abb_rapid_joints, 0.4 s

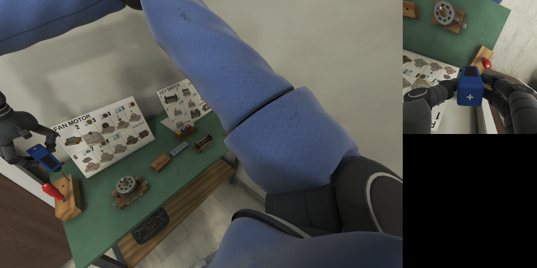R joints 116 4 -110 92 -69 20 66, 761 170 315, 9 4 -100, -38 92 0, 35, tips 0 -29 176, 15 29 178, -15 29 178. Torso joints 756. Base. Camera 123 -54 757, 57 -45 -69, -62 -79 0
MoveAbsJ [115.7,4.1,-109.8,92.1,-68.8,19.5,66.0], vmax, fine, tool0;
g_MoveTo 35.4;
Set_thumb [0.0,-29.1,176.2];
Set_index [15.2,29.0,178.1];
Set_middle [-15.2,28.7,177.8];
Set_torso [756.3];
Set_base [0.0,0.0,0.0];

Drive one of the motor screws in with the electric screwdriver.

MoveAbsJ [119.5,9.9,-111.7,101.9,-64.0,21.7,40.7], vmax, fine, tool0;
g_MoveTo 20.7;
Set_thumb [0.0,2.0,163.0];
Set_index [15.2,3.8,169.6];
Set_middle [-15.2,4.5,169.4];
